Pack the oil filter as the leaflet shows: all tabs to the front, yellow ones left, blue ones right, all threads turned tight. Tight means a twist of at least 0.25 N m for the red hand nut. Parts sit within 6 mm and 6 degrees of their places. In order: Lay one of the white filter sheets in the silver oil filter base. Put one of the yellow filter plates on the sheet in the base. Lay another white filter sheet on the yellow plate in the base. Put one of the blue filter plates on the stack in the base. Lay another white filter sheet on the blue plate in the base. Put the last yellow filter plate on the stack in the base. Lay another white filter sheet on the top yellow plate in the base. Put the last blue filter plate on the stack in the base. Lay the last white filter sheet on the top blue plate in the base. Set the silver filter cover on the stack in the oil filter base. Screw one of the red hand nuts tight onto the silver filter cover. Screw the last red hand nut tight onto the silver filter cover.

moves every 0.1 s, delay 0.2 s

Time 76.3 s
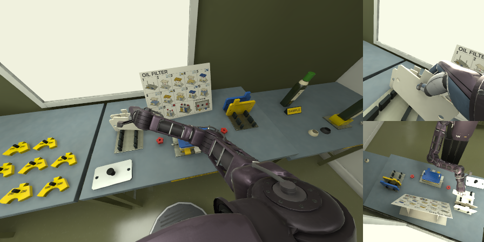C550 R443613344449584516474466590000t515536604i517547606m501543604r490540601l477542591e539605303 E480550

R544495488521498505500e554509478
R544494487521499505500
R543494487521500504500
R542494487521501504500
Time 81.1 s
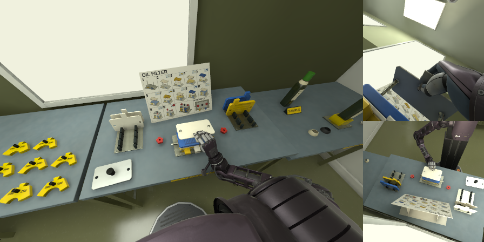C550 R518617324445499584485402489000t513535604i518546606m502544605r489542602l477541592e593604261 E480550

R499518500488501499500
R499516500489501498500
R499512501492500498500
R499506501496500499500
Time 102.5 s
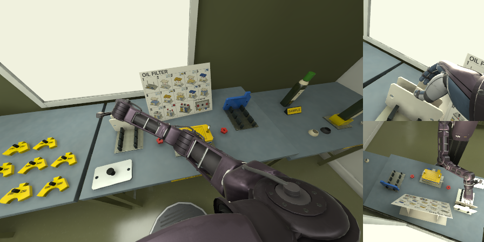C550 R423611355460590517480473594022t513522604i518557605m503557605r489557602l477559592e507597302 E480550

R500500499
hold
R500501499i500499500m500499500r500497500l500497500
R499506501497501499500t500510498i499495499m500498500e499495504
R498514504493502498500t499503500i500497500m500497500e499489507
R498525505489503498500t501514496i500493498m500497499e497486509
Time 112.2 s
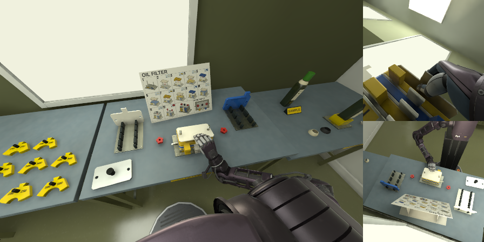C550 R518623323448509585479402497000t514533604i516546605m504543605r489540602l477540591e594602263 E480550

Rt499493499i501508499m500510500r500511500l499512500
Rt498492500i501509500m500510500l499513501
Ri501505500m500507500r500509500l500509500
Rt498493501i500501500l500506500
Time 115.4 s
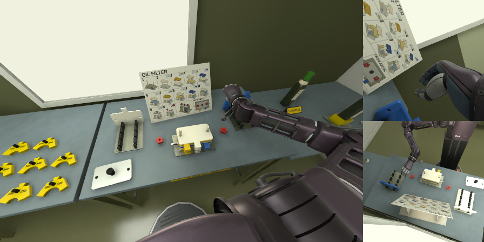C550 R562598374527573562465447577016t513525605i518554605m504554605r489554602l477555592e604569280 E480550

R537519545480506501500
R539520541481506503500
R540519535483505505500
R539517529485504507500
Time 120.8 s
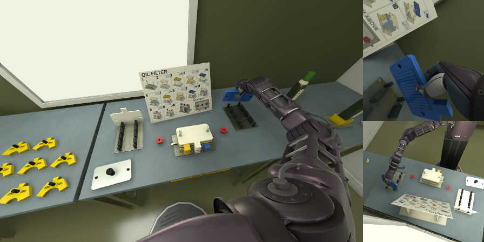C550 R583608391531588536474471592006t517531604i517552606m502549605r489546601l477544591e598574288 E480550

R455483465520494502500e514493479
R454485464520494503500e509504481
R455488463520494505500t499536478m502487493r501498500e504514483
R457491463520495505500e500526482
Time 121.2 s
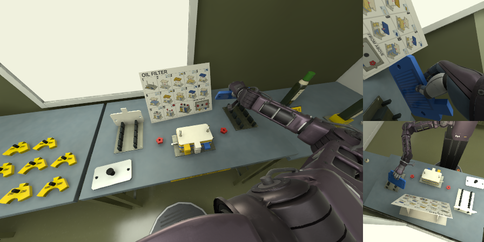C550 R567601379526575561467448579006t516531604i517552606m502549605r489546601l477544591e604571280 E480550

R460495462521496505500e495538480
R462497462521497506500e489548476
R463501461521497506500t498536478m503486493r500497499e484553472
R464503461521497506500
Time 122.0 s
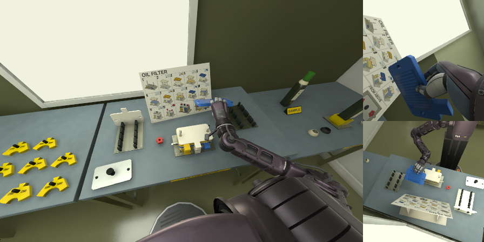C550 R536598351509534593472411536006t515531604i517552606m500548605r489546601l477544591e592604260 E480550

R471517461520498506500e474526479
R472519461520498506500e475521485
R474520463519499506500t497536478
R477519466518499506500e473518489
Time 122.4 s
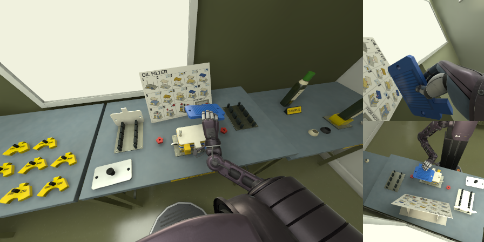C550 R525603336505510599479403511007t515531604i517552606m503549605r490547602l477544591e583615251 E480550

R482515474514499505500e475516486
R488511482510499503500e479512486
R494506492e488506492
R497502498502500500500t496536478r501496498e495502497
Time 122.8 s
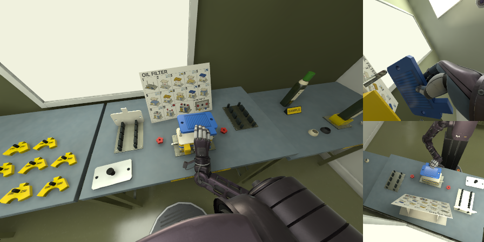C550 R518609324504489599487401489007t515531604i517552605m503549605r489547602l477544591e573621246 E480550

R499500500
hold
hold
hold
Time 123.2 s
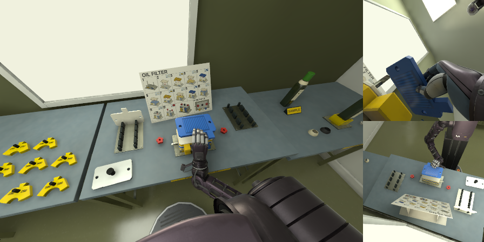C550 R517610323504486599487402487007t513530604i517551605m503549605r490548602l477544591e572622245 E480550

R499500501
R499501502i499478488
hold
hold
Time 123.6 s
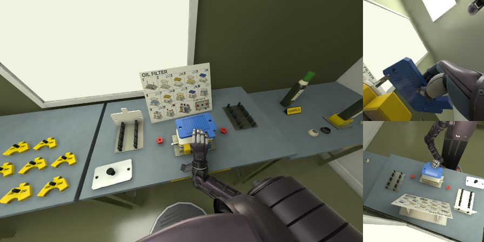C550 R517610323504486599487402487007t512529604i517550605m503549605r490549602l477544591e572622245 E480550

hold
Rt501538477i499479489l501500499
hold
hold
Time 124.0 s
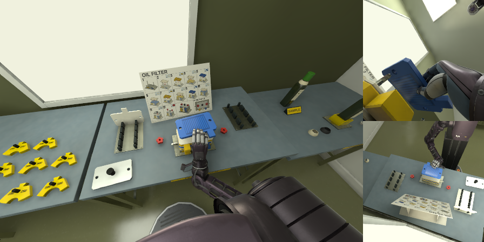C550 R517610323504486599487402487007t511529604i517549605m503549605r490549602l477544591e572622245 E480550

hold
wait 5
R499500500500501501500
R499501500499501502500e494503493
R499502500497502504500e489505488
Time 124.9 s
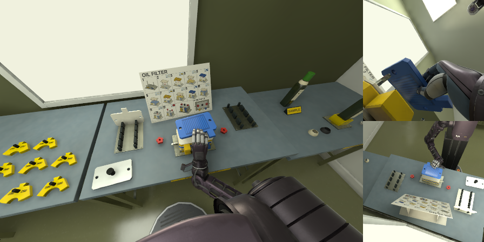C550 R517610323504486599487402487007t511529604i518549605m503549605r490549602l478544590e571622245 E480550

R498503500496502505500
R498503500496502506500
R498504500496502505500e490504492
R499505500497502504500
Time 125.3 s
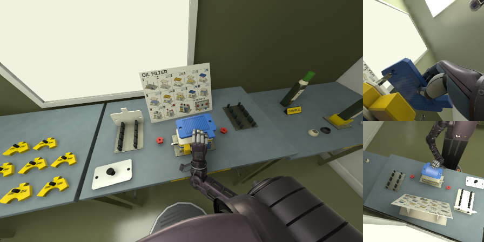C550 R517611324507490599493401491007t511529604i518549605m503549605r490549602l478544590e567624242 E480550

R499507500
R499508500
R499508500500500500500e494502496
R499507501e492502493
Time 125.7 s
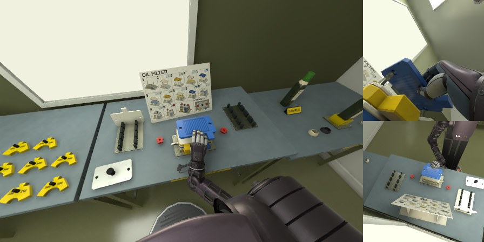C550 R517614324510494599497400495007t511529604i518549605m503549605r490549602l478544590e565625240 E480550

R498505500e492502493
hold
R499501500
hold
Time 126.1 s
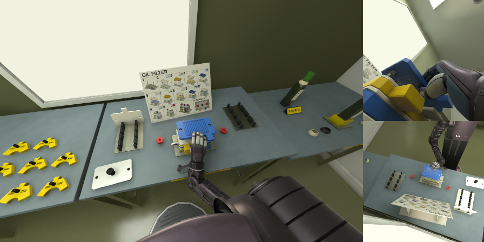C550 R517616324509494599497400495007t511529604i518549605m503549605r490549602l478544590e562625238 E480550

hold
hold
R499500499497500499500
R499501499493500499500
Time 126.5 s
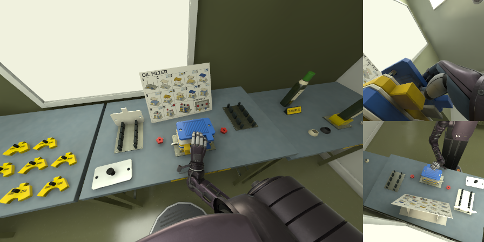C550 R517617324510495599497400495007t511529604i518549605m503549605r490549602l478544590e562625238 E480550

R499502500489500498500
R499503500486500497500
R499504500484500496500
R499503500484499497500
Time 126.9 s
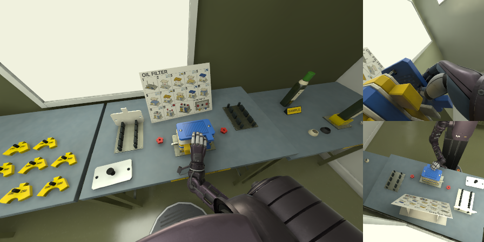C550 R517618324510508599495400508007t511529604i518549605m503549605r490549602l478544590e563624234 E480550

R499502500486499497500
R499503499488499498500
R499503499491500498500
R499502499493500498500
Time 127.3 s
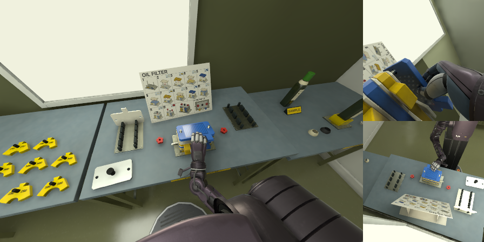C550 R517620324509526596491404527007t511529604i518549605m503549605r490548602l478544590e563623228 E480550

R499501499496500499500
hold
R499501499499500500500
hold
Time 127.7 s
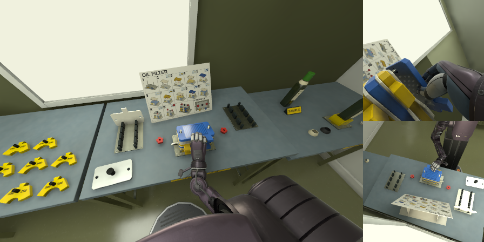C550 R517620324510532594490406533007t512528604i518549605m503548605r490548602l478544590e562623226 E480550

hold
R499502499t498521491i499489495m501493496r500498499
Rt500501500i500500501m500499500r500500501
Rt500498500i500502500m500502500r500502500l500502500
Rt500497499i501504500m500504500r500505500l500505500
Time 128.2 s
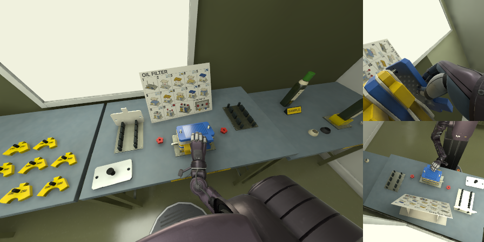C550 R517620324510532594490406533008t512528605i517549604m503548605r490547601l478544590e562623226 E480550

Rt499493499i500509500m500509500r500509500l499511501
Rt500494499m500507500l499511502
Ri500504500l499510501
Rr500502500
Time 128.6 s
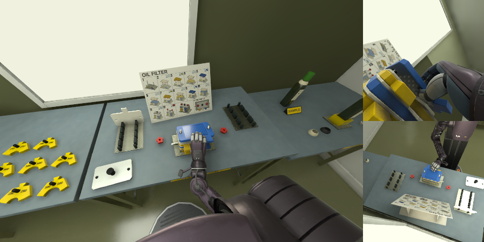C550 R517621324510532594490406533021t512521604i518555605m503554605r490554602l478551590e562623226 E480550

Rt500498500i500499500l500503500
R499501499t500498500
R499501497m501500500
R500501495
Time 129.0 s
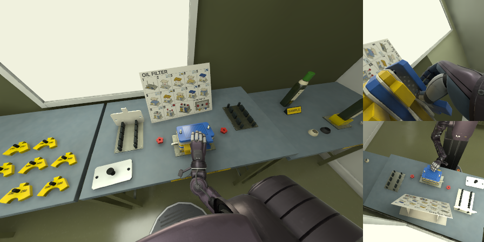C550 R517620324510532594490406533023t513521604i518557605m503557605r490557602l477559591e562623226 E480550

R501502491t500498501
R502503485
R503502479t500497501e508491484
R502499474500499500500e511489481
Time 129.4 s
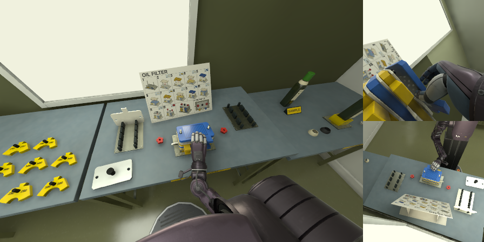C550 R517621322510533594490406533022t513523604i518557605m504557605r490557602l477559591e563622224 E480550

R498492479500495501500t500495501e511490486
R490485491500491502500t500498500e511494496
R481478508499487504500t500501500
R471474522498483505500
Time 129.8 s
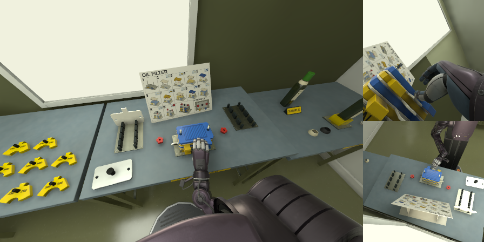C550 R517619314506533594490406533025t513519605i518557605m504557605r490557602l477559591e567618219 E480550

R465474532497481506500t500502500
R460476535496480507500
R457482535494481507500e481517546
R452489534492483508500e483514556
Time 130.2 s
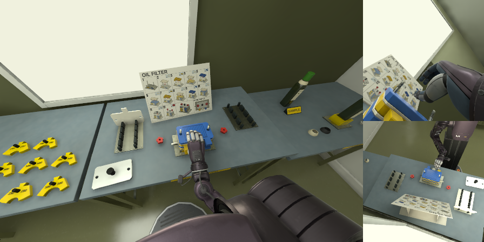C550 R506610322483536592489407534023t513521605i518557605m504557605r490557602l477559591e563623229 E480550

R449499532490488507500e481510559
R447509529486493505500
R445516526483497503500
R443518524480499501500e460502549
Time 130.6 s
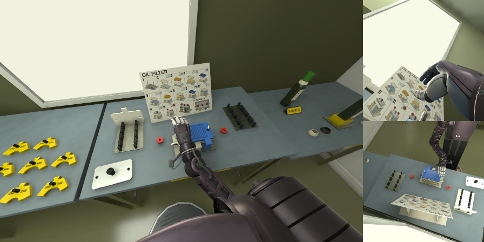C550 R487607334462542582491410542023t513521605i518557605m504557605r490557602l477559591e555628250 E480550

R442516523479500499500e461494558
R443513523478500498500e464485565
R444509525478500497500e459479562
R444504526477499497500e450476552
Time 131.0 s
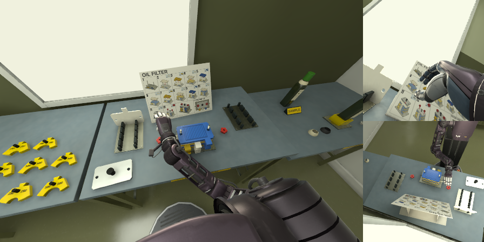C550 R466613343460560569492423563023t513521605i518557605m504557605r490557602l477559591e540626270 E480550

R443499527477497497500e444472543
R443495528478496497500e443466538
R443492529479495497500e447456541
R445490528479495498500e454445544
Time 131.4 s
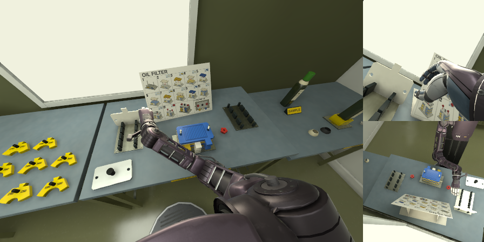C550 R445616353461579547488445583023t513521605i518557605m504557605r490557602l477559591e520616288 E480550

R453489525482495498500e463442540
R465490519486496499500e472449529
R479493512491498500500e482465517
R490496505e491480510
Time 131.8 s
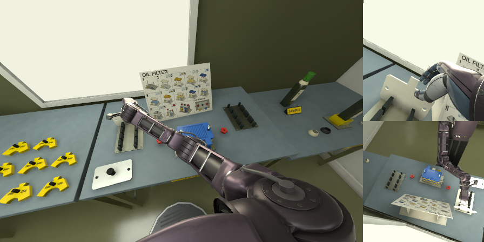C550 R425613363461589523481468593023t513521605i518557605m504557605r490557602l477559591e506596302 E480550

R497498501e498492505
hold
hold
hold
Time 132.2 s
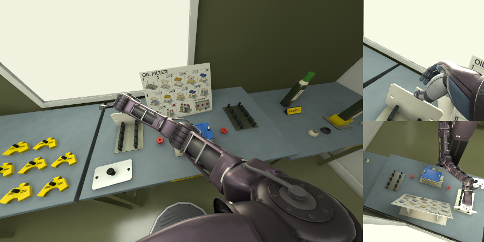C550 R421611365460590517480473594023t513521605i518557605m504557605r490557602l477559591e503590305 E480550

hold
hold
R500499498
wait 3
R500506500497500499500t500505499i500499500r500497500l500497500e499495503
R499514502493501498500t501517495i500493498m500496499e496489505
R499526503489503497500t500506499i500498500m500499500l500498500e492485504
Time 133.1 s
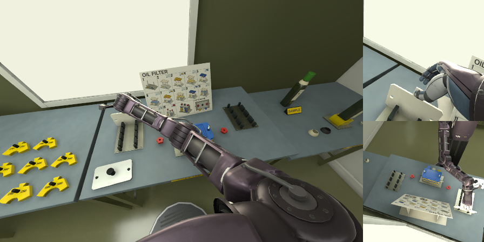C550 R421611365460590517480473594023t513522605i518557605m504557605r490557602l477559591e503590305 E480550

R498534503488503497500t502517494i499491498m500495499e487484502
R499532502490503498500t500498501i500501501m500500501e487485500
R500523501493502499500t501510496i500494498m500496499e490489499
R501512499t498487504i501504501m500501501e494495500
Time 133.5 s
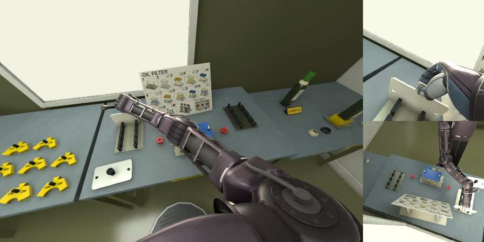C550 R421622366464593506482487598004t514535601i517551604m504554604r490554602l477556591e499584306 E480550

Ri500503501
R500500499t498485504i500504502
Rt500494501
Rt500499500
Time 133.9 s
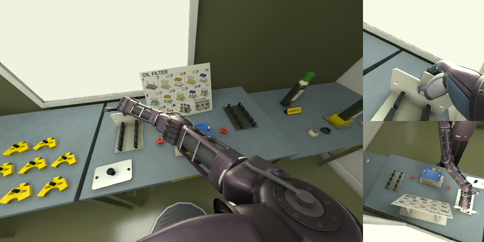C550 R421627366465594502484492598014t512527604i518554605m504554605r490554602l477556591e498583306 E480550

hold
Rt500506500i500493500m500495500r500496500l500495500
hold
Rt500506500i500493499m500495500r500495500
Rt500505500i500492499m500495500r500495500l500495500
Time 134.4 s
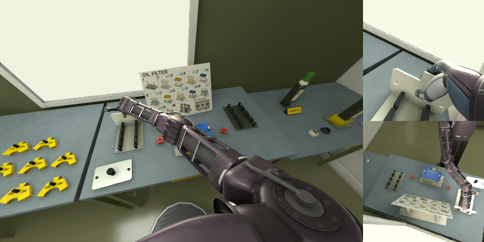C550 R421627366465593502484492598014t512526605i518552606m504552605r490553602l477554592e498583306 E480550

Rt500505500m500495500r500495500l500496500
Rt500505500i500495500m500495500r500495500l500495500
Rt500502500i500499500r500494500l500494500
Rt502517493i499491496m500497498r500494500l500493500
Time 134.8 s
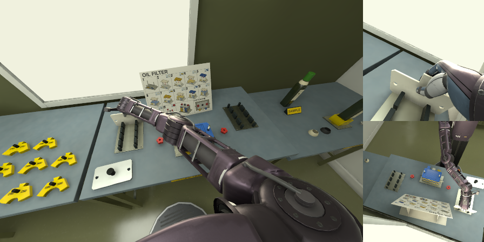C550 R421627366465593502484492598002t512531605i518545606m504546605r490547602l477548592e498583306 E480550

Rt505532482i498482490m500493495r500496498
Rt507541472i498478487m500491494r501494497l501497500
Ri498479487r501494497l502497499
R500494498t507540473i498477487m501490495r501494497
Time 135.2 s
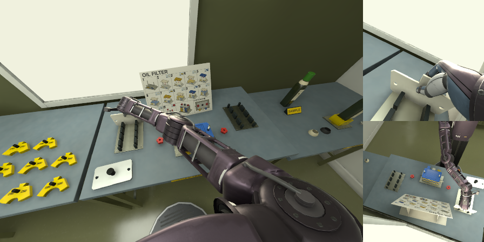C550 R421627366465594502483492598000t512532605i518543606m503544604r489543602l476543592e498583306 E480550

R500489498i498476487l502496498
R500479498e506491508
R502473498501500501500t507539474e510492510
R509472497503498502500
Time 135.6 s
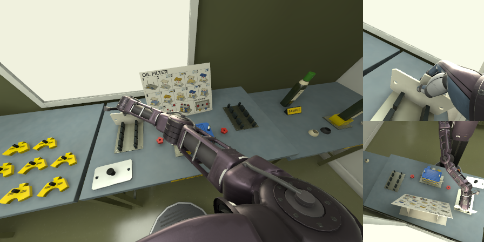C550 R421624366465593502483492598000t512533604i517543606m501543604r489543602l476543592e500582307 E480550

R516476495506496505500
R526484492510493507500
R534490488513491509500t505539474i498474485r501498499
R540494485516491509500
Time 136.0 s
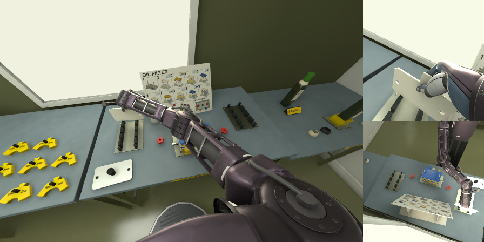C550 R425614365460592506480485597000t514534604i517544606m501542604r490541601l477540591e512585312 E480550

R543494482517493509500
R544493480519494507500
R545493478520495506500
R545493478521497505500
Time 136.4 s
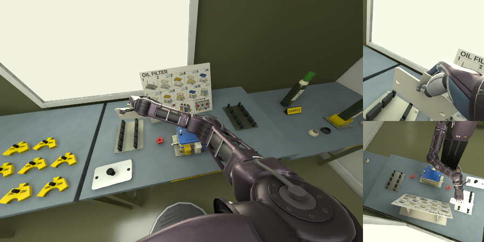C550 R440611360449584520473463589000t513534604i517544606m501542604r490541601l477540591e536596310 E480550

R545494478521498505500e554517477
R545494477521499504500
R545494477521500504500t504538474
R545494477521501503500
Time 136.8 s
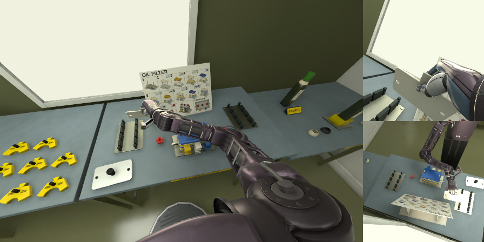C550 R457608353443572539473438574000t513534604i517544606m501542604r490541601l477540591e557603302 E480550

R545495477522502503500
R545496477522503503500
R544498477522503502500e537508453
R543499478521503502500e533504455
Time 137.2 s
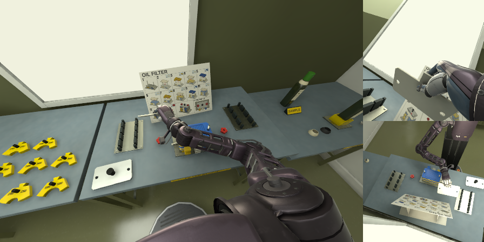C550 R475605344441555558477419554000t513534604i517544606m501542604r490541601l477540591e573608287 E480550

R543500478521504502500t503538474i498473484r500499500e531499457
R543502478521504502500e530494463
R542503478522504501500
R541506478522503500500
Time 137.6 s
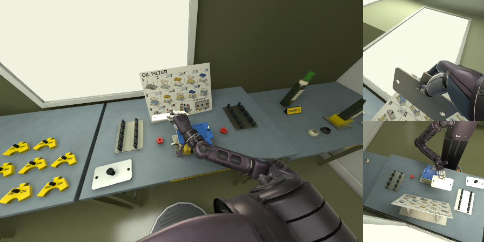C550 R492603336442535574482406530000t513534604i517544606m501542604r490542601l477540591e586608271 E480550

R540508479522503501500
R538513479521503500500
R534516481519502500500
R525516485514501499500
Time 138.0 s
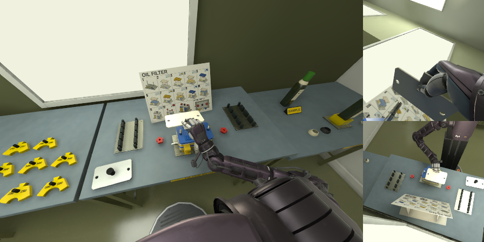C550 R508604328445511583484401503000t513534604i517544606m501542604r490542602l477540591e595600265 E480550

R517514490510500499500
R508509496
R503505499502500500500
Rt502538475r500498499l499500500
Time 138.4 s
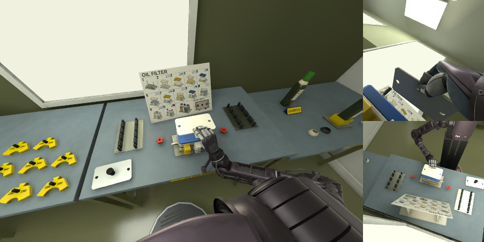C550 R518609323446497584483402486000t513534604i517544606m501542604r490542602l477540591e597599264 E480550

hold
hold
hold
Rl501499500
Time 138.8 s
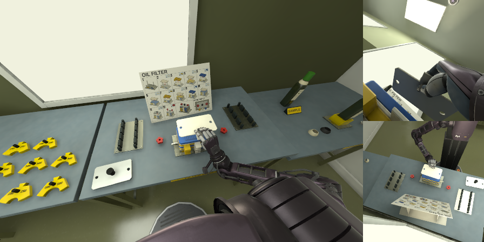C550 R518609323446496584484403485000t512534604i517544606m501543604r489542602l476541591e596599264 E480550

R498500501
hold
R498501501
hold
R499500500t502538475i498472483l501498499
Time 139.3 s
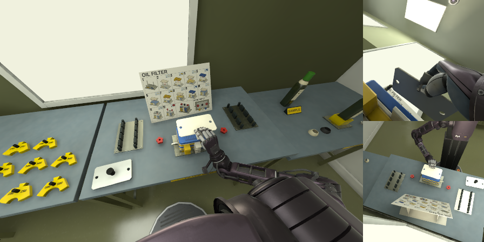C550 R518610323446496584483403485000t512534604i517544606m501543604r489542602l477540591e596599264 E480550

hold
hold
hold
hold
